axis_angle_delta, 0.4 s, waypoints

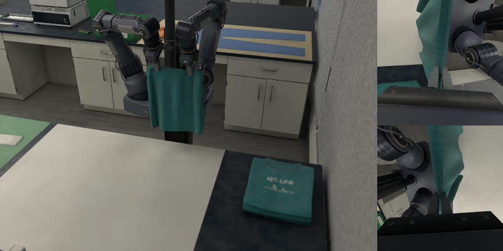R 311 45 440, -34 0 -94, 94 0 -34, 5. L 311 200 440, -33 0 -94, -94 0 33, 7. Base. Camera 1814 594 1128, -82 -22 -53, -26 97 0

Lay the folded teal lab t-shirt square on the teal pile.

right position: 0.0 0.3 0.0; rotation: -0.61 0.33 -0.72 0.2; gripper: 0.4
left position: 0.0 0.3 0.0; rotation: -0.58 0.03 -0.82 0.2; gripper: 0.5
base: 0.0 1.4 0.0
